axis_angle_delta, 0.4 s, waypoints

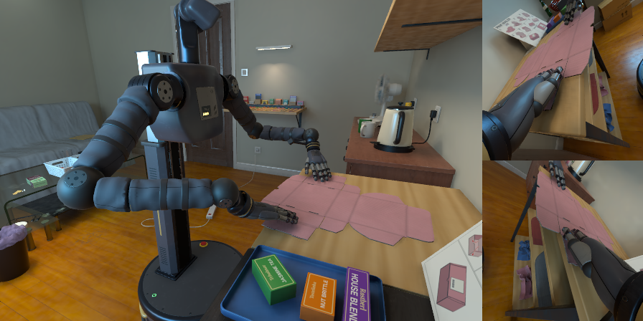R 421 -201 720, 10 14 -99, 53 83 17, 32, tips 55 104 74, 27 144 96, 4 156 99, -18 145 97, -40 123 85. L 476 285 721, 7 -14 -99, -40 90 -16, 32, tips 55 -104 74, 27 -144 96, 3 -156 99, -18 -145 97, -40 -121 87. Base. Camera 631 -799 1154, -41 86 -31, 91 43 -1

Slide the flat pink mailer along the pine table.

right position: -4.4 -3.4 -0.4; rotation: -0.37 0.51 0.77 2.6; gripper: 1.6; thumb: 0.0 0.0 0.0; index: 0.0 -0.2 0.2; middle: 0.1 -0.7 0.8; ring: 0.0 -0.2 0.3; little: 0.0 0.2 -0.2
left position: -6.1 -3.2 -0.4; rotation: 0.66 0.43 0.62 1.4; gripper: 1.6; thumb: 0.0 0.1 0.0; index: 0.1 0.3 0.3; middle: 0.3 0.7 0.8; ring: 0.1 0.2 0.3; little: 0.0 -0.2 -0.2
base: 0.0 0.0 0.0
